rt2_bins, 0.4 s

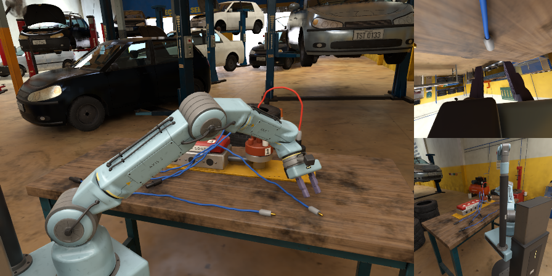R 569 -402 68, -24 -56 -79, 91 -41 2, 34. Base. Camera -201 -666 529, 72 61 -33, 63 -78 -5

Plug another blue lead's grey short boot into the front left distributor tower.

0 123 123 117 112 140 131 133 128 128 128
